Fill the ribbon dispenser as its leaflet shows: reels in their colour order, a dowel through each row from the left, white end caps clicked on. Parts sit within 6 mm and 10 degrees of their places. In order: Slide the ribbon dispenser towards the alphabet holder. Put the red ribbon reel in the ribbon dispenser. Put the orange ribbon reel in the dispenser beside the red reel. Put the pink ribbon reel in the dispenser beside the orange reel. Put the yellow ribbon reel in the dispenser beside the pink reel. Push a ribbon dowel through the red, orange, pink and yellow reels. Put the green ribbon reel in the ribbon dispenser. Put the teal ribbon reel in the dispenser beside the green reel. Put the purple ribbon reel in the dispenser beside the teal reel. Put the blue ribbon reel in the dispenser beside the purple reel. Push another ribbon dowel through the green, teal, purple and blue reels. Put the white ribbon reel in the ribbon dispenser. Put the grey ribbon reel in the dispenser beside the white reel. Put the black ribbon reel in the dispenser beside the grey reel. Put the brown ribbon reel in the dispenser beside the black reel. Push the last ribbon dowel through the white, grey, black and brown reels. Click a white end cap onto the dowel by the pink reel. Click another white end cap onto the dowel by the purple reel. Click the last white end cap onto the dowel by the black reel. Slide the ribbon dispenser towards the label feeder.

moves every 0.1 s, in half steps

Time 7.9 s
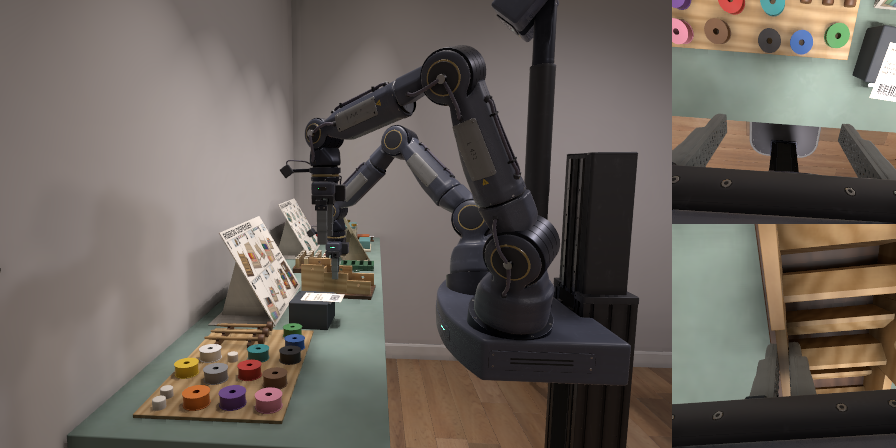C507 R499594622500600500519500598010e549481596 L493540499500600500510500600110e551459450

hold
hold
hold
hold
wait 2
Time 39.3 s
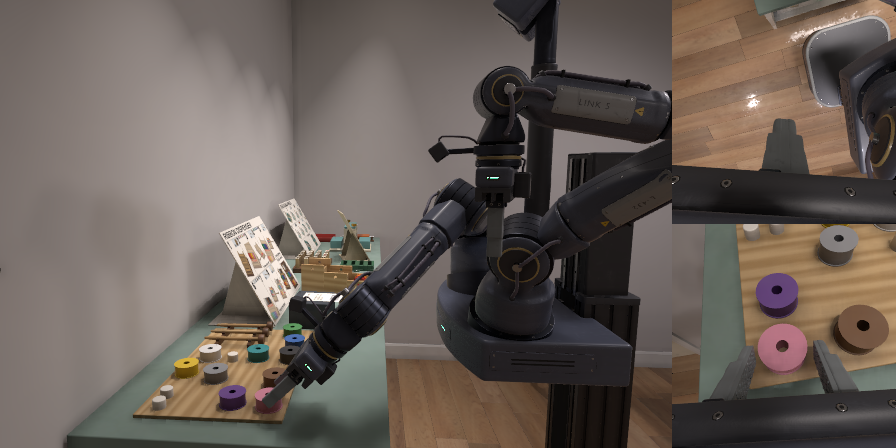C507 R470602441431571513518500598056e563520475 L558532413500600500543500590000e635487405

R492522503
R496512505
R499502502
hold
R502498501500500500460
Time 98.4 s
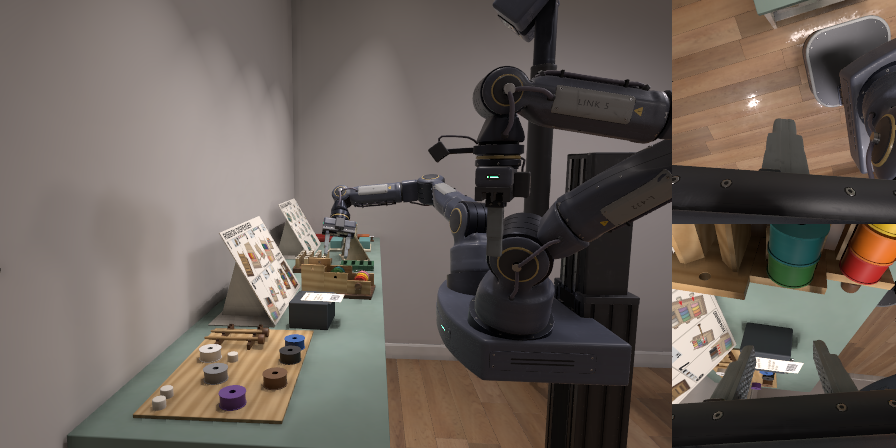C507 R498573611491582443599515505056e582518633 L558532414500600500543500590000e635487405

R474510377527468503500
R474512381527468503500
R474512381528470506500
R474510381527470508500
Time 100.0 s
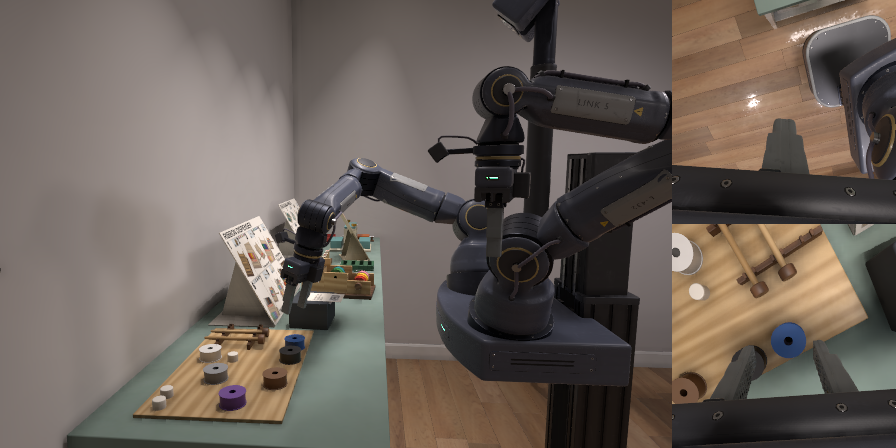C507 R473584505473596508547506588056e519506573 L558532413500600500543500590000e635487405

R471510378515470526500
R472510376514470528500
R472510376511470529500
R472512371511470529500
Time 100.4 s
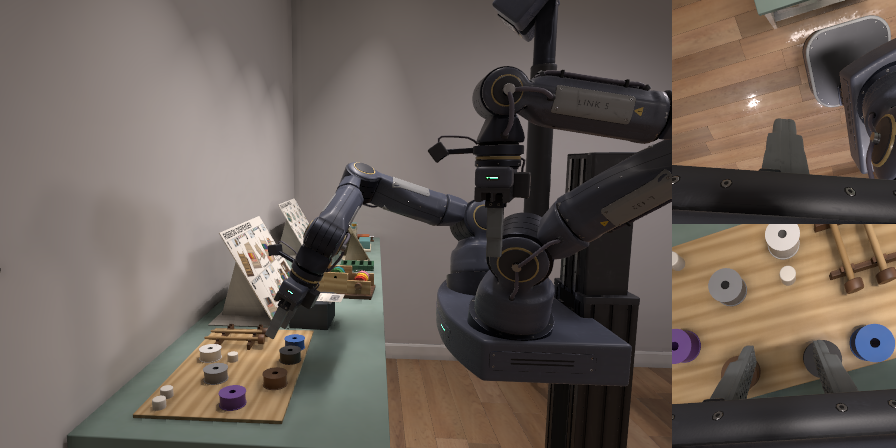C507 R466587477452587510525503597056e515510546 L558532413500600500543500590000e635487405

R471510378509470530500e507534391
R473510379507470529500e514538399
R474510390503474528500e518538410
R479508405502478525500
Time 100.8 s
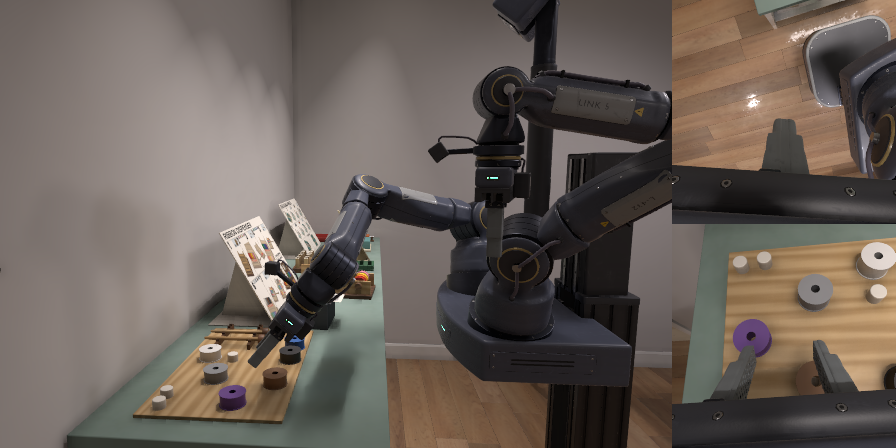C507 R460590452434575503505500600056e518517523 L558532413500600500543500590000e635487405

R482504433501482518500
R488500458500488511500
R492498483
R499498497
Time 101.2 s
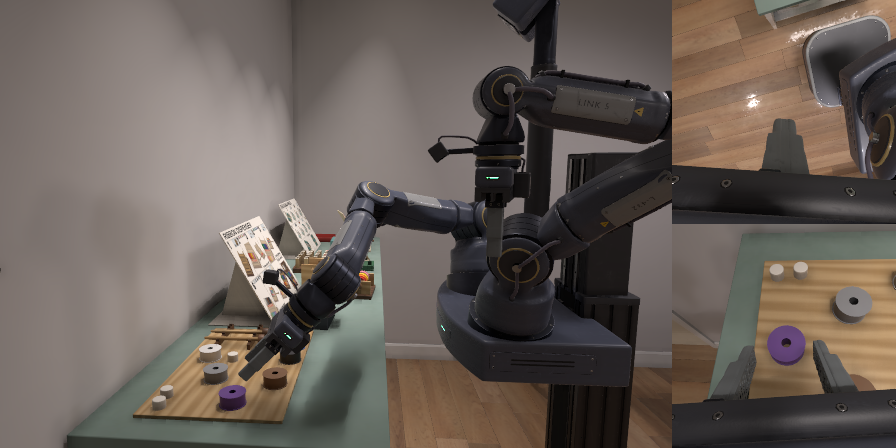C507 R457590444429571498498500600056e520521515 L558532413500600500543500590000e635487405

R501498503499500502500
hold
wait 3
R503498503
R502498505
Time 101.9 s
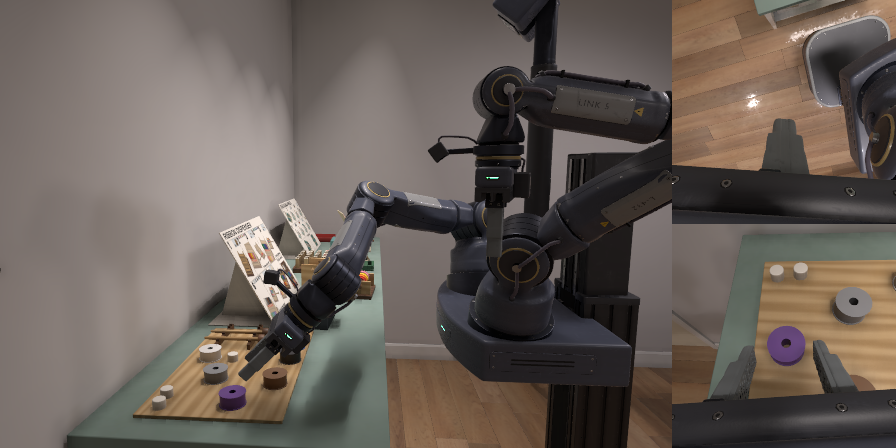C507 R458591444429570498497500600056e520521515 L558532413500600500543500590000e635487405

hold
hold
hold
R495514502
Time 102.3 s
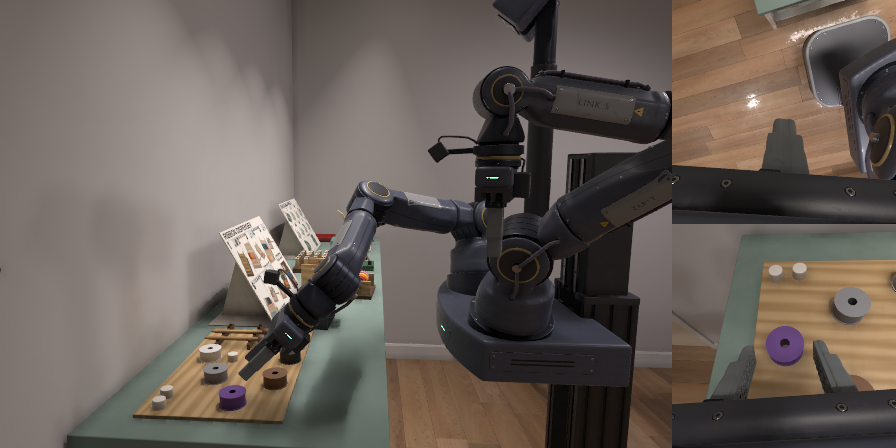C507 R457591444429570498497500600056e520521515 L558532413500600500543500590000e635487405

R488528501
R484540502
R482542501498500499500
R484538502
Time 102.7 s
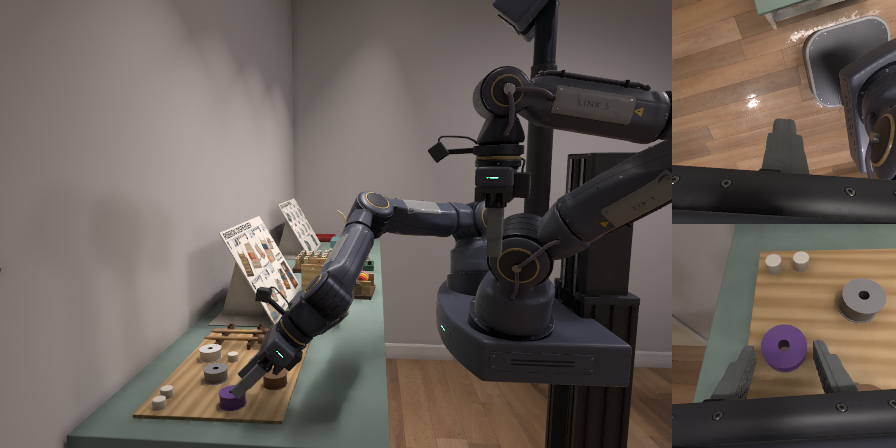C507 R453600444429571498498500600056e520527514 L558532413500600500543500590000e635487405

R488530501
R493526501
R494522499
R496510500
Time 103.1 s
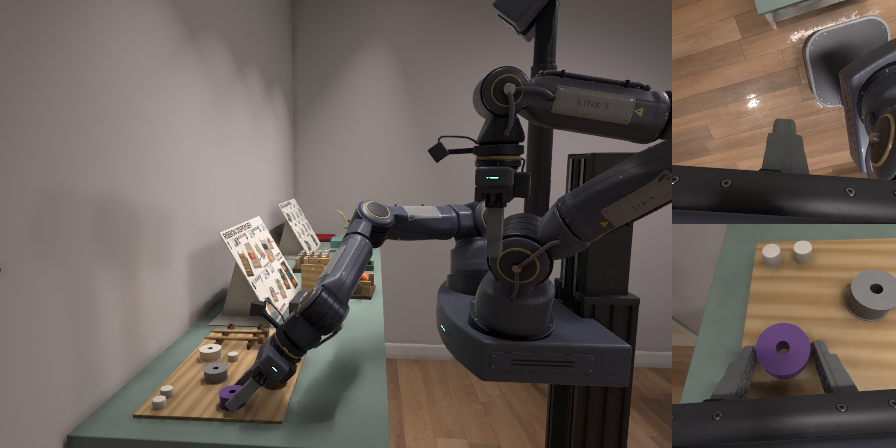C507 R451606444429571498498500600056e520532512 L558532413500600500543500590000e635487405

R501502503
R501498503500500500500
R501498503500500500460
R502498501500500500460
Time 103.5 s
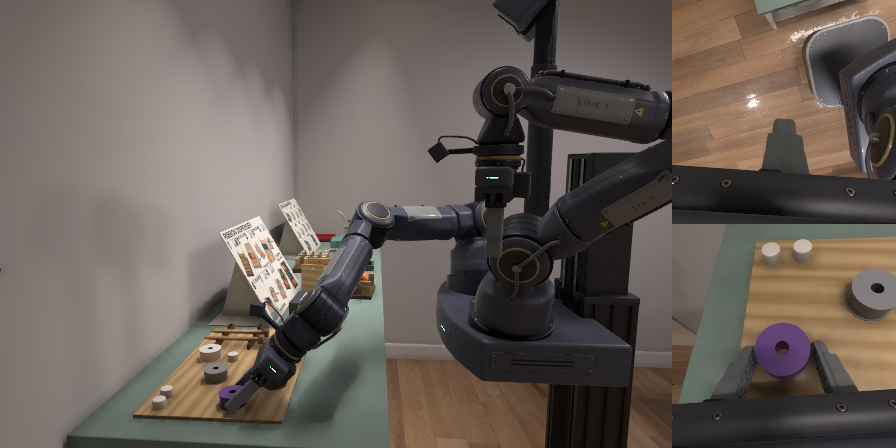C507 R451606444429571498497500600056e520533512 L558532413500600500543500590000e635487405

R502498501500500500460
hold
R502498501500500500490
R502498501500500500490
R502498501500500500490
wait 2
R503498503
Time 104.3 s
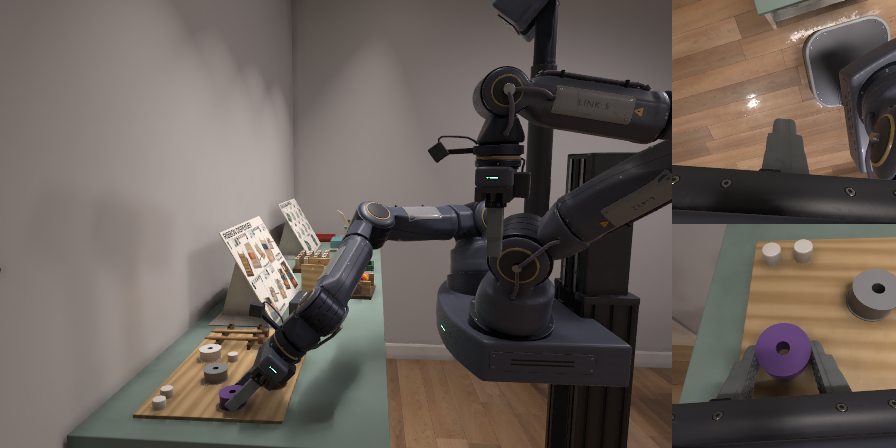C507 R451606444429571498497500600048e520533511 L558532413500600500543500590000e635487405

hold
hold
hold
hold
Re509482484
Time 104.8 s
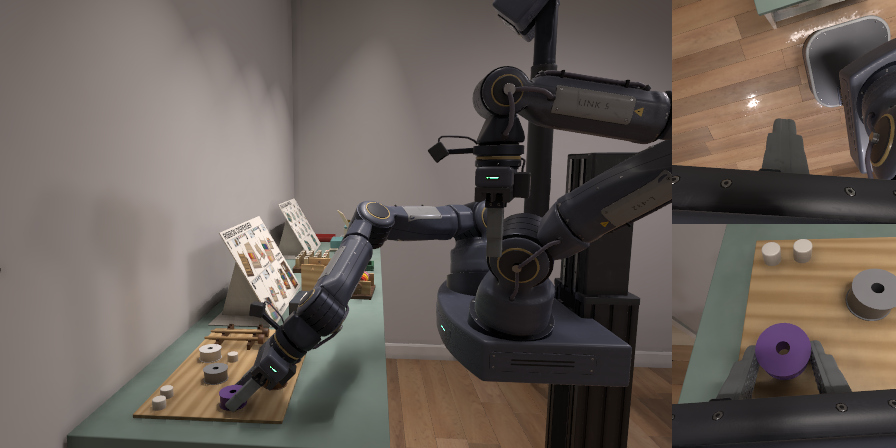C507 R451606444430571498497500600048e520533512 L558532413500600500543500590000e635487405

R502500501e519468471
Re522468470
Re522472475
Re524476471
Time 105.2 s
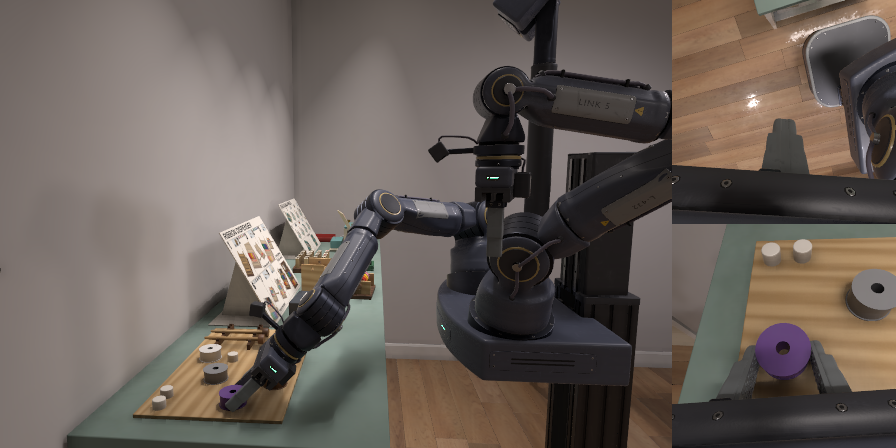C507 R451606444429571498497500600048e524526506 L558532413500600500543500590000e635487405

Re526478470
Re526482470
Re528484471
Re528488471
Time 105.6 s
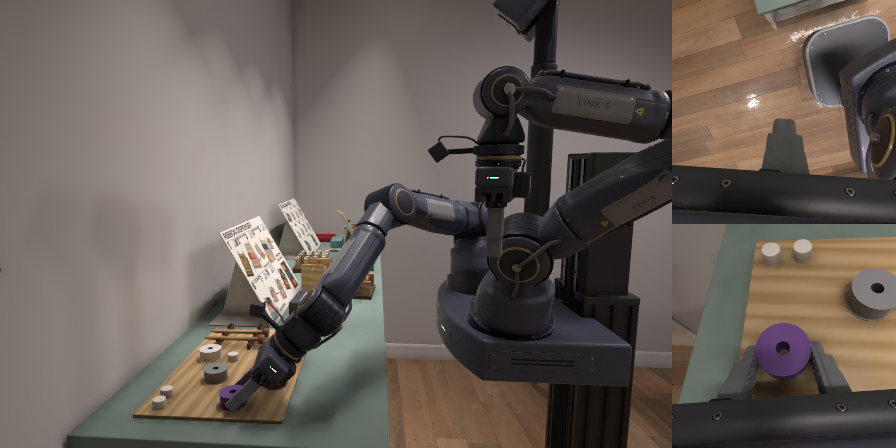C507 R451606444429571498497500600048e530522500 L558532413500600500543500590000e635487405

R502492501e526486476
R502472501
R498442505500494504500
R494406513503480512500
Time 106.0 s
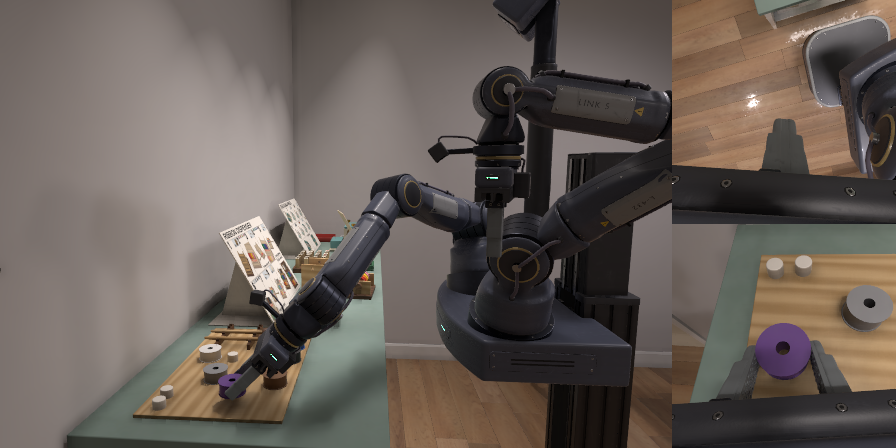C507 R451597445428569495493500600048e533516498 L558532413500600500543500590000e635487405

R495388531505466518500
R504400561510460513500e526382549
R511422588514458508500e528390560
R515434605517456505500e525402572
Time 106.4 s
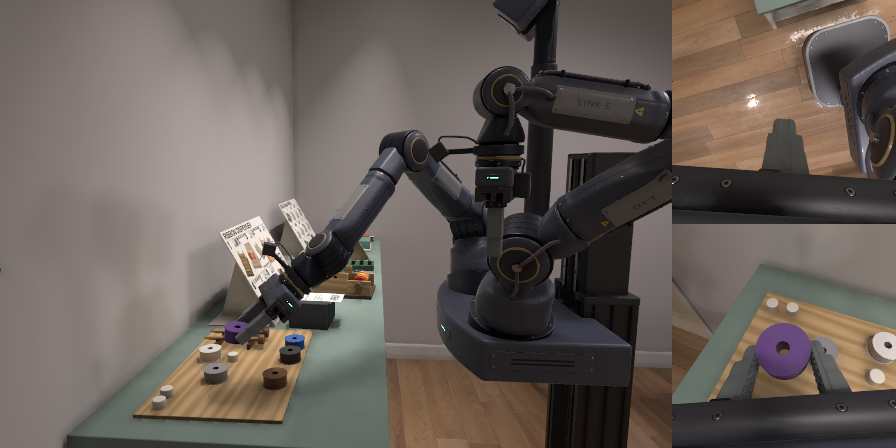C507 R452577459426563478464490593048e539491508 L558532413500600500543500590000e635487405

R516448612521458503500e515418585
R516454617525462502500e513430593
R517460619526468501500e526440570
R518466626528476495500e554450515
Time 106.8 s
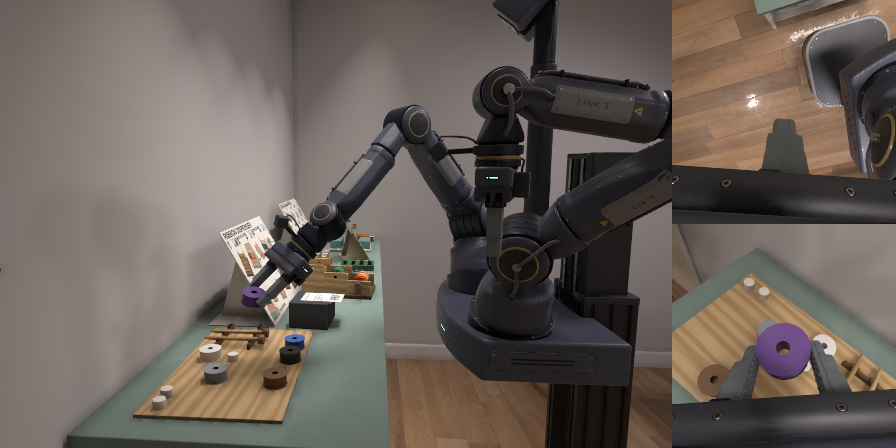C507 R455568484433568471441474576048e543474526 L558532413500600500543500590000e635487405

R520470633529484489500
R520472633530488487500
R520478638532490486500
R518486642534492487500e523488497
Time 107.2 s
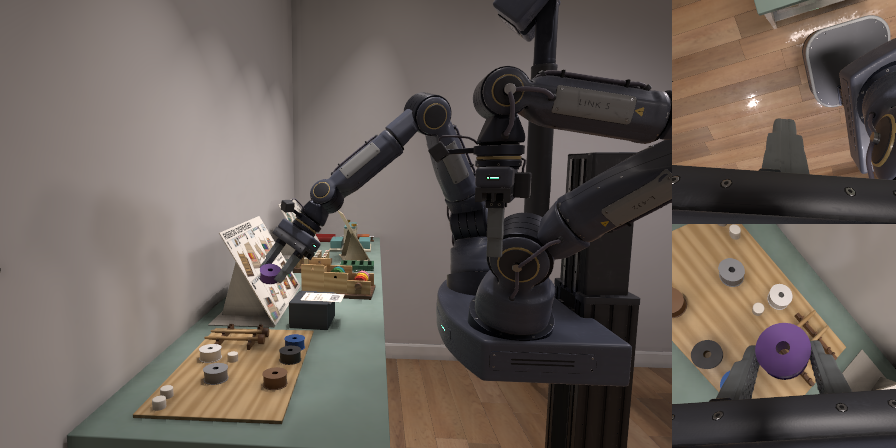C507 R460563513443580482431465563048e555467525 L558532413500600500543500590000e635487405

R519490644534490487500e511492505
R520494642535490489500e502494510
R519496644537490490500e496496514
R519500644536490492500e491500516
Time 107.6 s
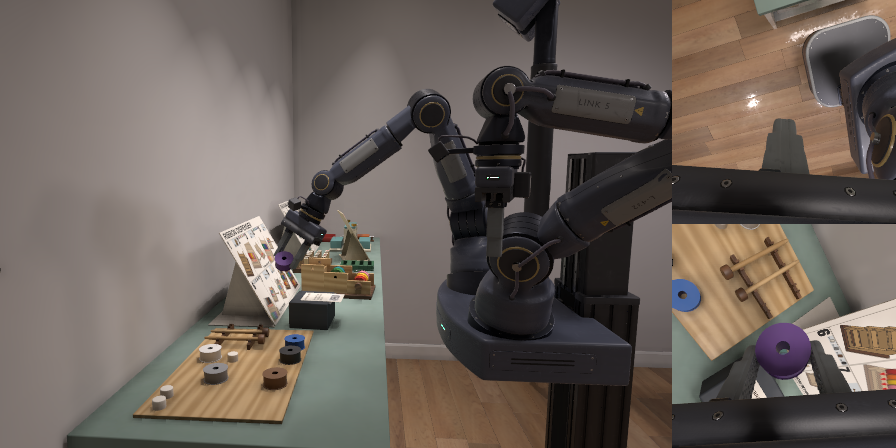C507 R465562544451587500423457547048e556465528 L558532413500600500543500590000e635487405

R519504644538490493500
R521506641538490493500
R523508641537490495500
R524510638537492495500e478508519
